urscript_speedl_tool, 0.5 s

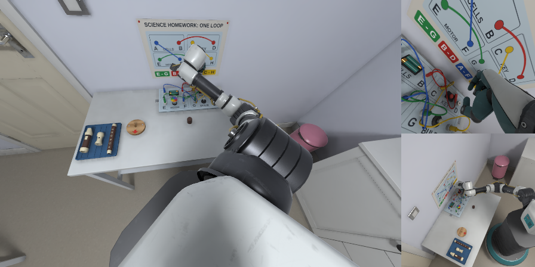R 22 492 643, 28 95 11, -19 -6 98, 8, tips 18 30 106, 18 63 107, 7 43 75, -10 40 66, -21 39 60. Base. Head -52 57. Camera 639, 6 87 50, 100 -7 0

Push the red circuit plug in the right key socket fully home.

speedl(in_tool([-0.052, 0.014, 0.102, 0.46, 0.62, 0.60]), a=5)
rq_move(233)
set_thumb([0.000, 0.000, 0.000])
set_index([0.000, 0.000, 0.000])
set_middle([0.000, 0.000, 0.000])
set_ring([0.000, 0.000, 0.000])
set_little([0.000, 0.000, 0.000])
set_base([0.000, 0.000, 0.000])
set_head([0.00, 0.00])
